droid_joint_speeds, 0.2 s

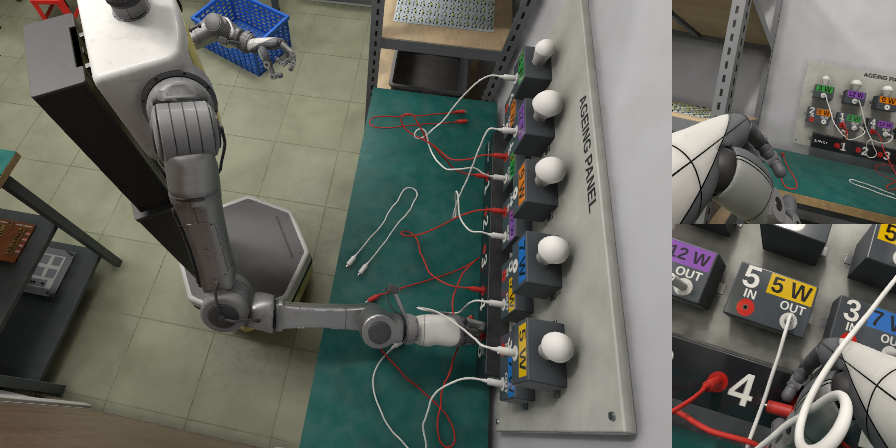R joints -15 32 19 86 -22 -2 76, 495 -695 893, 72 -12 -69, 54 -52 66, 10, tips 17 32 122, 18 70 124, 7 47 80, -11 44 71. L joints -31 21 4 140 83 -48 -7, 359 186 940, 17 -84 -52, -90 8 -43, 11, tips 17 -32 122, 18 -70 124, 7 -47 80, -11 -44 71. Torso joints 797. Base. Camera 142 -787 1868, 15 42 -90, 92 -38 -2

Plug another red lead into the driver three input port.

[0.01, 0.00, 0.00, -0.02, 0.00, 0.01, -0.01, 0.92, 0.000, 0.012, -0.002, 0.000, -0.010, 0.000, 0.000, 0.000, 0.000, 0.000, 0.000, 0.000, 0.00, 0.00, 0.00, 0.00, 0.00, 0.00, 0.00, 0.89, 0.000, 0.000, 0.000, 0.000, 0.000, 0.000, 0.000, 0.000, 0.000, 0.000, 0.000, 0.000, 0.000, 0.000, 0.000, 0.00]
